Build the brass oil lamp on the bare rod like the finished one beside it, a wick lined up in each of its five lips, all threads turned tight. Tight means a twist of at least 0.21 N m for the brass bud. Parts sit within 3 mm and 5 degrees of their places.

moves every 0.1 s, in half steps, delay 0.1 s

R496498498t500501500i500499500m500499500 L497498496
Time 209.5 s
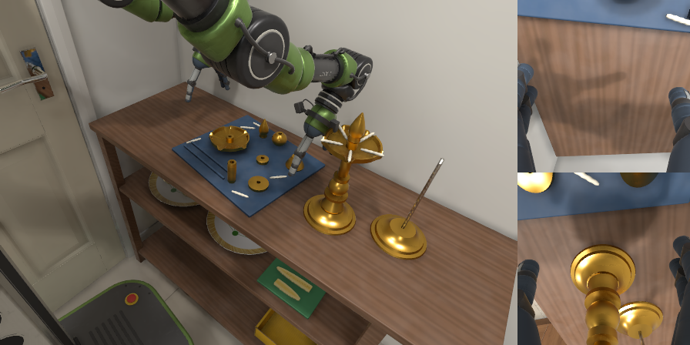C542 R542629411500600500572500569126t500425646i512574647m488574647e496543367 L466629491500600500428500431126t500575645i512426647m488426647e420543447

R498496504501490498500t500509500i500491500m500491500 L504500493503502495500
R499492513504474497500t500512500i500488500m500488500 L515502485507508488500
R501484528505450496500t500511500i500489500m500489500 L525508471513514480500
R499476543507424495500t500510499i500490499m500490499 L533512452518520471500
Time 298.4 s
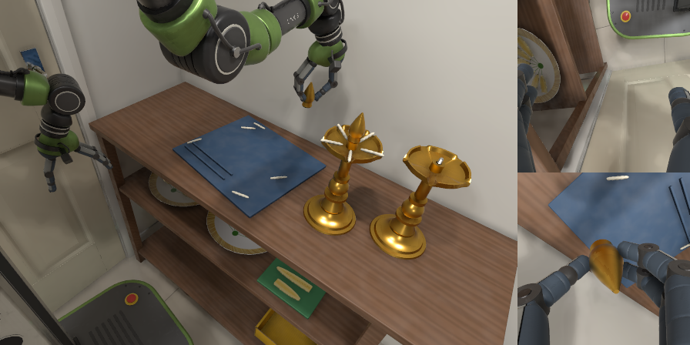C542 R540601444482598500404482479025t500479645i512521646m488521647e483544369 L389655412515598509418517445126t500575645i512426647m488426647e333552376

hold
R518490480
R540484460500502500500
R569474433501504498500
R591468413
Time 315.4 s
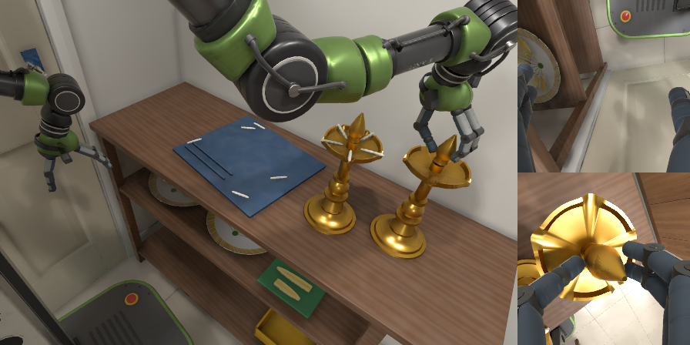C542 R597591377537590479553461425037t500472645i512526646m488526646e506541344 L389655412514598509418517445126t500575645i512426647m488426647e333552376

R496498495477360492500
R497500494476358494500
R497500494476358494500
R498498495477358492500
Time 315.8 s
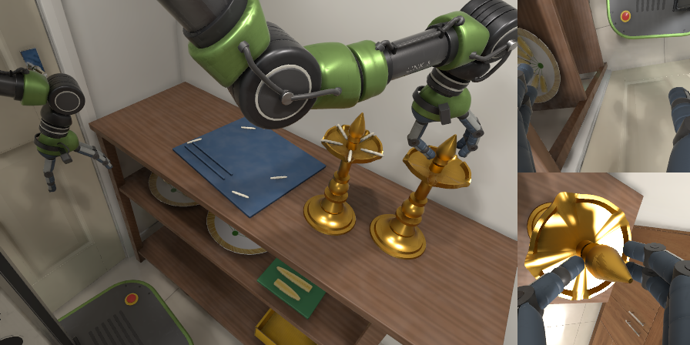C542 R597591377550587503587451491037t500472645i512527646m488526646e505543343 L389655412514598509418517445126t500575645i512426647m488426647e333552376

R498498495477358492500
R500498496475358491500
R500498496475358491500
R502498496475360491500
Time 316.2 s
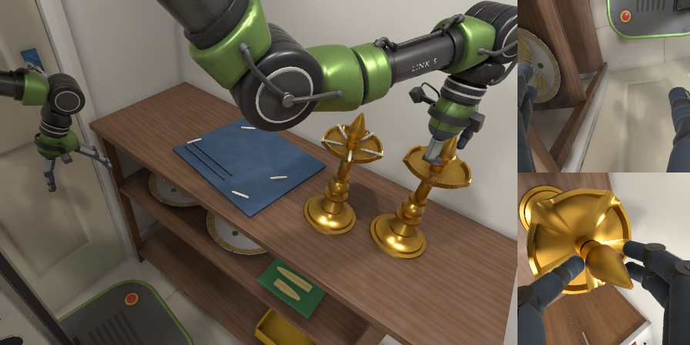C542 R598591376540587530561451562037t500472645i512527646m488526646e505542342 L389655412514598509418517445126t500575645i512426647m488426647e333552376

R502498496475360491500
R503496499475360491500
R503496499475358491500
R502496501475358491500
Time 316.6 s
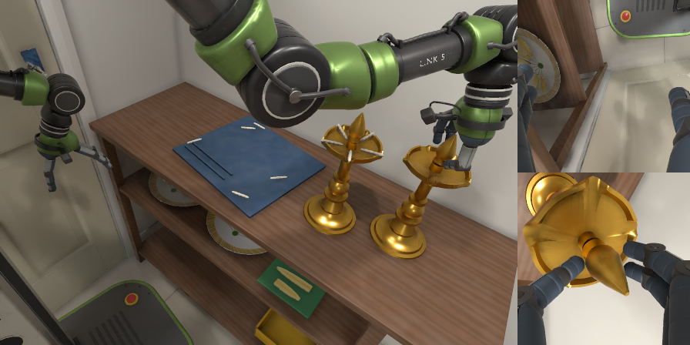C542 R598591376514590540492460591037t500472645i512527646m488526646e507541342 L389655412514598509418517445126t500575645i512426647m488426647e333552376

R502498501475358491500
R501496503476358489500
R500496504476360489500
R500498504478364490500
